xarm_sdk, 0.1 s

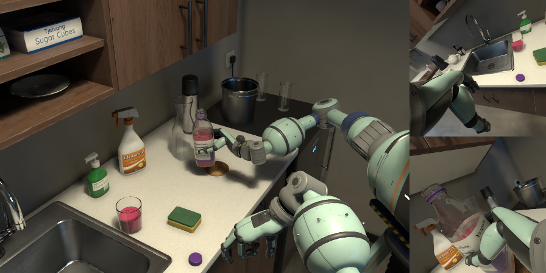R 469 -621 149, 90 -27 -34, -21 -95 22, 65, tips 16 5 124, 20 84 125, 3 85 126, -13 85 122. L 492 -24 208, 0 0 -100, -99 14 0, 75, tips 15 -1 124, 23 -92 126, 6 -92 125, -10 -40 66. Camera 741 582 899, -20 -84 -51, -97 23 0
right.set_servo_cartesian([468.6, -620.8, 149.1, 147.6, -66.2, 17.7])
right.set_gripper_position(571)
right.move_thumb(15.9, 5.0, 124.2)
right.move_index(19.7, 84.4, 125.3)
right.move_middle(3.2, 84.6, 126.0)
right.move_ring(-12.9, 85.1, 121.8)
left.set_servo_cartesian([492.1, -24.1, 208.4, -179.9, -0.1, -98.0])
left.set_gripper_position(668)
left.move_thumb(14.7, -1.3, 124.2)
left.move_index(23.4, -91.8, 125.6)
left.move_middle(6.3, -91.7, 125.3)
left.move_ring(-9.9, -40.3, 65.9)

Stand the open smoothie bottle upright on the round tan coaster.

right.set_servo_cartesian([455.6, -627.4, 149.1, 150.2, -67.5, 15.5])
right.set_gripper_position(442)
right.move_thumb(20.2, 58.8, 109.1)
right.move_index(20.0, 52.8, 119.2)
right.move_middle(4.3, 66.2, 122.3)
right.move_ring(-12.9, 79.0, 120.7)
left.set_servo_cartesian([490.9, -23.9, 209.0, -179.8, -0.1, -98.0])
left.set_gripper_position(670)
left.move_thumb(14.8, -1.1, 124.3)
left.move_index(23.4, -92.0, 125.6)
left.move_middle(6.2, -91.3, 125.2)
left.move_ring(-9.9, -40.3, 66.0)
